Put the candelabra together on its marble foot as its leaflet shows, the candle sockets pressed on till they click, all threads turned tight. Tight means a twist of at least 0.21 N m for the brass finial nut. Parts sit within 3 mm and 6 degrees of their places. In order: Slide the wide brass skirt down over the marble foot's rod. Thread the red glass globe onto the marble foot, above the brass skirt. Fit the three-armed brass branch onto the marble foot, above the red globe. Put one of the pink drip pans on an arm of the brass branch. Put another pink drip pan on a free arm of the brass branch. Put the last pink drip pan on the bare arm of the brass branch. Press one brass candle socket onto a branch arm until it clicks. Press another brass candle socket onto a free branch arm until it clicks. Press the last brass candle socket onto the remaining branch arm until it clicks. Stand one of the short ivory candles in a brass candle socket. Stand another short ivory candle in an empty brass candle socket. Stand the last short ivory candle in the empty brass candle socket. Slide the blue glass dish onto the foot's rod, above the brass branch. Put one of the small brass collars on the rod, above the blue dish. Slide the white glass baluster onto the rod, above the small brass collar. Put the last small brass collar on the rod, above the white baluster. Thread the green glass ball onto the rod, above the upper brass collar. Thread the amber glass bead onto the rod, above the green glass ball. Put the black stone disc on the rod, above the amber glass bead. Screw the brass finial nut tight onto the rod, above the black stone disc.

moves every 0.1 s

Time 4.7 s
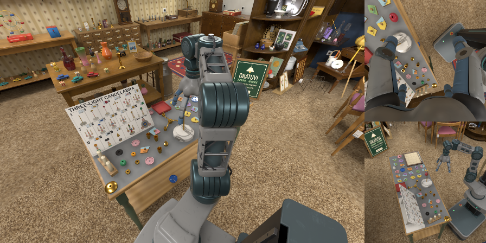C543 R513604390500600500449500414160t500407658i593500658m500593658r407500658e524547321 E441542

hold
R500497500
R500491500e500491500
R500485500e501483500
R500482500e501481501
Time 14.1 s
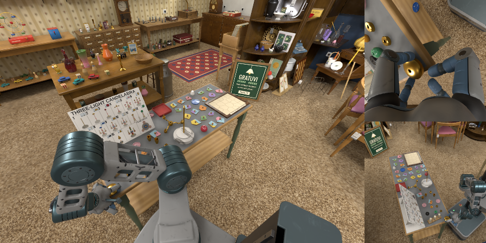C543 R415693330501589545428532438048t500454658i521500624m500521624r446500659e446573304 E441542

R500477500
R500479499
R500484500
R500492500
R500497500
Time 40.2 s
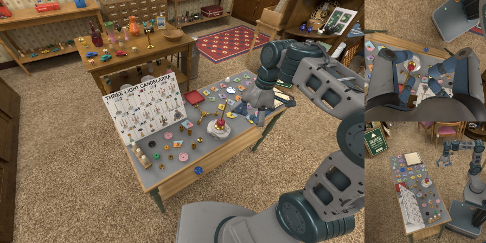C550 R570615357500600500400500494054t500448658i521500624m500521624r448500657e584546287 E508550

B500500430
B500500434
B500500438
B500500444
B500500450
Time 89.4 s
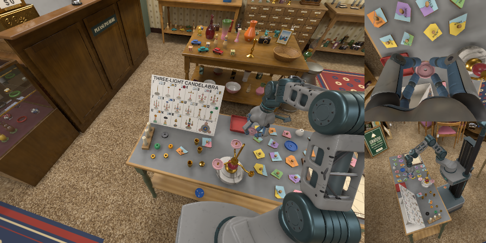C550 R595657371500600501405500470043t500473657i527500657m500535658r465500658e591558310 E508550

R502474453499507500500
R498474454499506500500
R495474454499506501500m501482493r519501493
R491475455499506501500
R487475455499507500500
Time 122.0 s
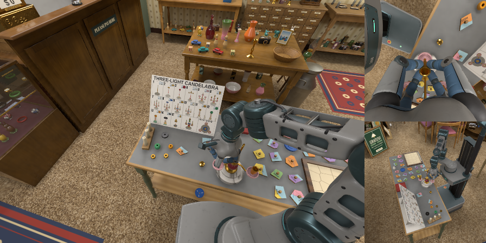C550 R543647329500600500549500587019t500481656i518500657m500519657r480500657e581546277 E508550

R500515500t500522488i466501476m500468478r536501476
R500512500500500500500t500524486i462501473m500464475r539501472
R500510499i463501473m500465475r538501473
R500509500t500519490i469501480m500472482r532501480
R500505500i469501480r532501479
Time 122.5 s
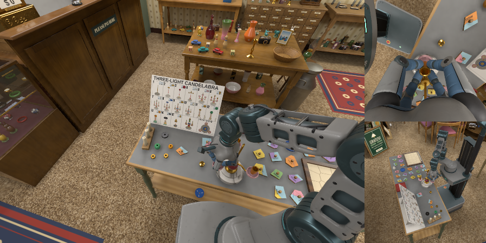C550 R543653328500600500549500587019t500481656i518500657m500519657r480500657e579547280 E508550

Ri469501480r532501479
Ri469501480r532501479
Ri469501480r532501479
R500501500i469501480r532501479
R500506500i469501480r532501479
R500511500i469501480r532501479e495504503
R500513500i469502480r532502479
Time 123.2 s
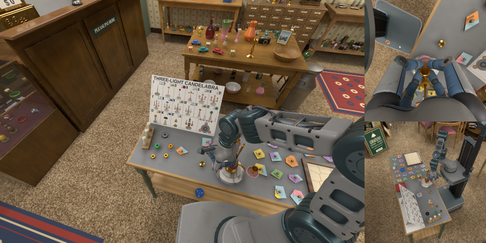C550 R543655329500600500549500587019t500481656i518500657m500519656r480500657e578548281 E508550

R500514499t500520489i467502478m500470481r534502478
R500514499t500524486i464500475m500466476r537500475
R501513499t500526484i461500471m500463473r540500472
Rt500527483i459500469m500462471r541500469
hold
R502511499t500525485i462500472m500464474r539500472
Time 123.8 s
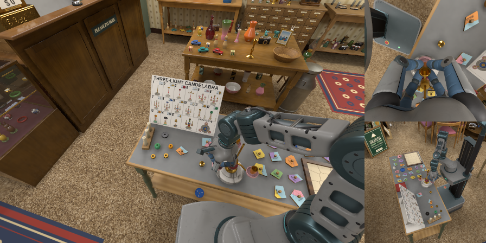C550 R543655329500600501549499587018t500481656i518500657m500518656r481500656e577548282 E508550

R502505500t500520489i468500479m500471481r532500480
R503498500t500517491i473500483m500475485r528500484
R503492500t500515493i476500486m500478488r525500487
R503489500t500513494i478500488m500481490r522500488
R502491500t500510495i483500491m500485492r519500490
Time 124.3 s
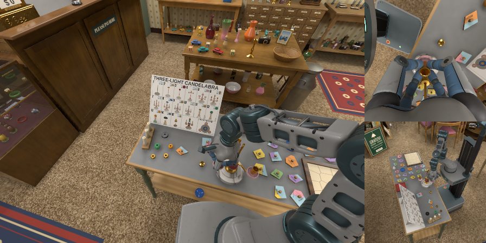C550 R544652329500600500549500587020t500481656i518500657m500519657r480500658e579547280 E508550

R500496500t500507497i488500494m500489494r515500493
Rt500508496i486500493m500487493r516500492
Rt500509496m500485492r517500491
Rt500507497i488500494m500488494r514500493
R499501500t500502499i496500498m500496498r505500498
R499504499t500499500i501500500m500501500r499500500
R499503499t500497500i503500500m500503500r497500500
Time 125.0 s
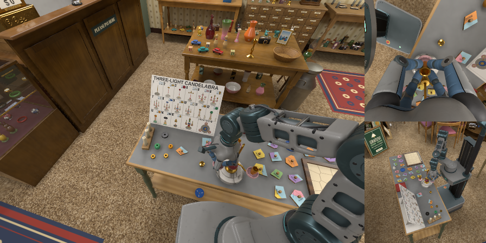C550 R544653329500600500549500587022t500479657i520500657m500521657r478500658e579547280 E508550

Rt500495500i505500500m500505500r495500500
Rt500486500i515500500m500513500r486500499
Rt500489501r489500500
R500493500i509500500m500508500
R499484501r498500500
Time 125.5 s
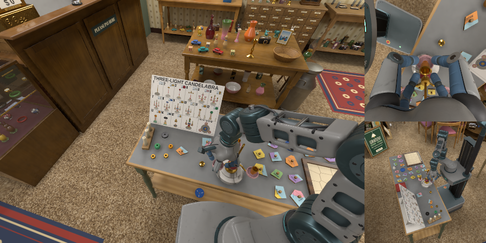C550 R544653328500600500549500587047t500467657i533500657m500532657r467500658e579547280 E508550

R493476503500496500500
R485474507500491500500
R471481514500487500500
R460491520499485499500
R453501522499484499500
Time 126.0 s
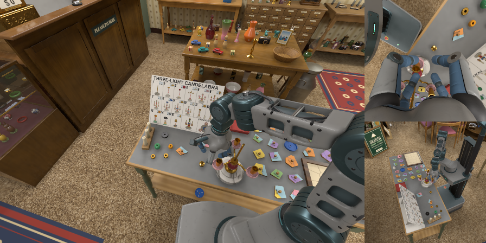C550 R532642334500600500533500594049t500466658i534500657m500534657r466500658e576547285 E508550

R452508523500483500500
R453511522501483501500
R453513522501484501500e465516530
R453514522500484500500
R454515521500483500500
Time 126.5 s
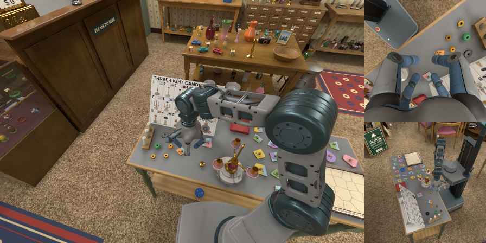C550 R507647345501600499503501600049t500466658i534500657m500534657r466500658e557554303 E508550

R454515522501483501500
R454515522501484501500
R454514522501484501500
R454515522501483501500
R454515522501483501500
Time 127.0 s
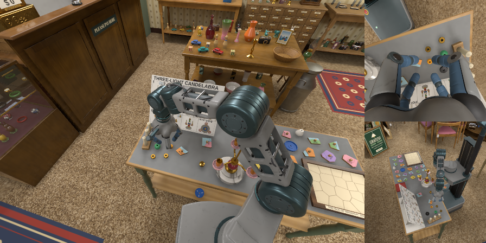C550 R483655357501600499472501596049t500466658i534500657m500534657r466500658e537565317 E508550

R454514522501484501500e463528522
R454514522501484501500e462529521
R456514521501484500500
R461513519501486500500
R468511515501489501500
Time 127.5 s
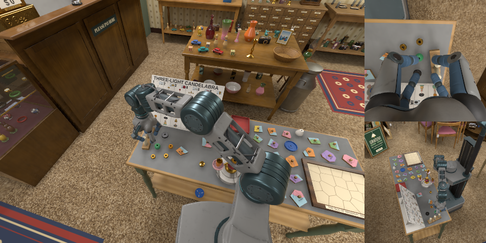C550 R459662367501600499446501584049t500466658i534500657m500534657r466500658e516578329 E508550

R478507511501492501500
R486504508501495501500
R492502504
R498500501500499501500
hold
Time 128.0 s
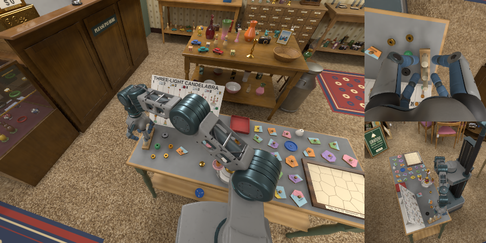C550 R452665371500600500439500579049t500466658i534500657m500534657r466500658e510583331 E508550

R501500501500500500500
hold
R500500500
R501501500t500505500i495500500m500496500r506500500
R501509500
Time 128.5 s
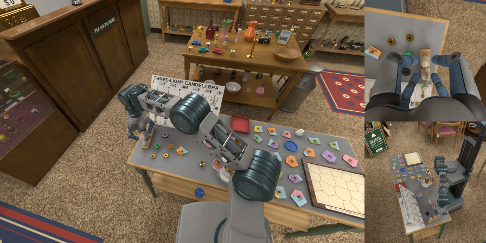C550 R452665371500600500439500579047t500467658i534500657m500533657r467500658e510583332 E508550

R500518499t500505500i495500500m500496500
R500525499t500505500i495500500m500496500r506500500
R500528499t500505500i495500500m500496500r506500500
R500524500t500505500i495500500m500496500r506500500
R500517500t500505500i495500500m500496500r506500500
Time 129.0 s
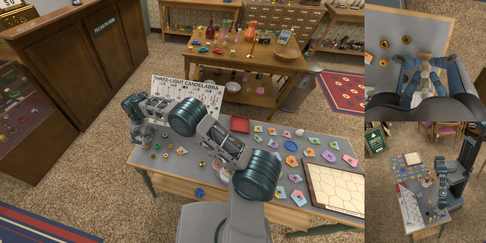C550 R452677371501600499439501579032t500475658i526500657m500527657r476500658e508588333 E508550

R500508500t500505500i495500500m500496500r506500500
Rt500505500i495500500m500496500r506500500
Rt500505500i495500500m500496500r506500500
Rt500505500i495500500m500496500r506500500
Rt500505500i495500500m500496501r506500500
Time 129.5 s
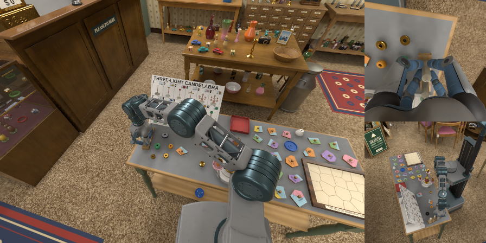C550 R452679371500600500439500579020t500483658i520500658m500521657r484500658e507588333 E508550

Rt500500499i500500499m500496500r501500499
Ri500500499m500495500
Rt500502499i497500499m500499500r503500498
Rt500507498i491500497m500495497r510500496
R501498500t500511496i486500494m500489494r516500493
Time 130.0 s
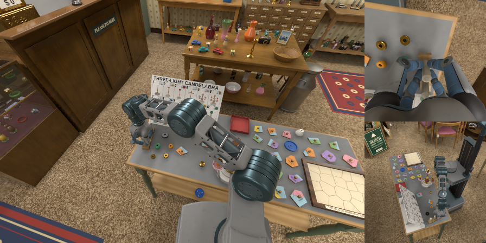C550 R452679371500600500439500579016t500483658i519500658m500519658r484500658e507588333 E508550

R500492500t500512495i482500492m500485492r519500491
R500484500i483500491
R502479499500499500500e506493497
R506477498500497500500t500511494
R519476492500494500500
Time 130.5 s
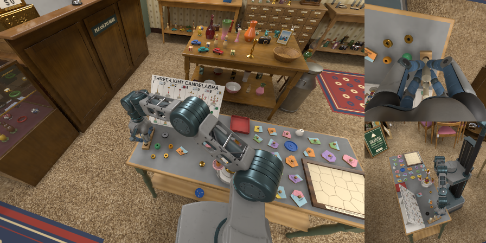C550 R453671370500600500437500578014t500485658i518500658m500518657r485500658e510585331 E508550

R532475485500490500500
R542475480500488500500
R546476478500486500500
R547478477499486499500
R548479477499486499500
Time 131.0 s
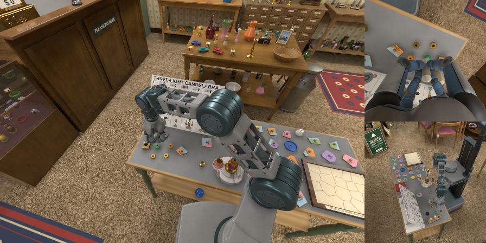C550 R471659362499600501423499564014t500485657i518500658m500518657r485500658e530569321 E508550

R549480477499486499500
R549481477499486499500
R549481477499486499500e542481470
R549481476499486499500e541481469
R549480476499486500500
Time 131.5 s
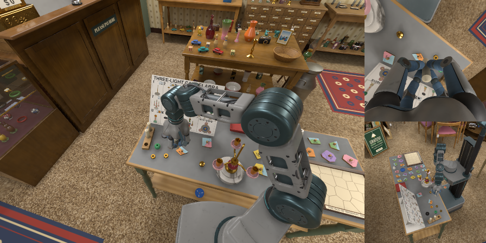C550 R500648349500600501409500541014t500485657i518500658m500518657r485500658e552557306 E508550

R548480477499486500500
R549481477499486499500
R549481477499486499500
R549481477499487499500
R548481478499487499500
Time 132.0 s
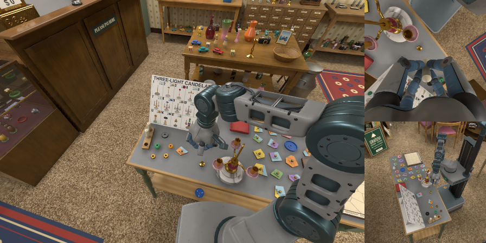C550 R526638337499600500401499516014t500485657i518500658m500518657r485500658e573547288 E508550

R544483480499488499500
R537485483499489499500
R527489488500492499500
R518493492500495499500
R509497496
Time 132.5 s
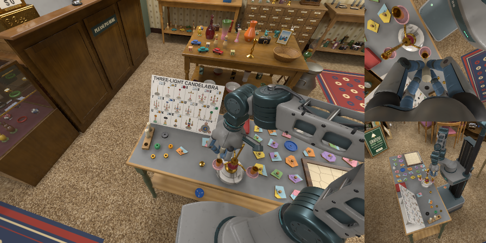C550 R543631329500600501400500499014t500485657i518500658m500518657r485500658e585545274 E508550

hold
hold
hold
R499508501499500500500
R498516502
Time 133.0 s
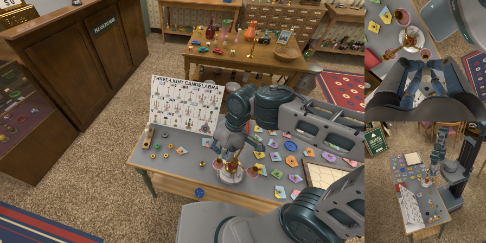C550 R544632328500600500400500499014t500485657i518500658m500518657r485500658e585545274 E508550

R498518502
R499516500
R500515499
R500514500
R500513500
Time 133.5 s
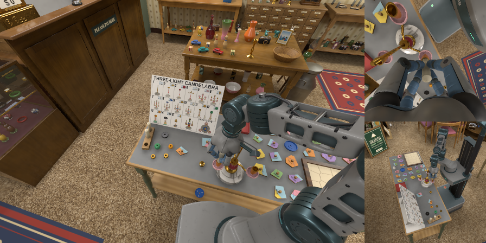C550 R543641329500600499400500499014t500485657i518500658m500518657r485500658e583545277 E508550

R500512500
hold
R500502500
hold
R500500500
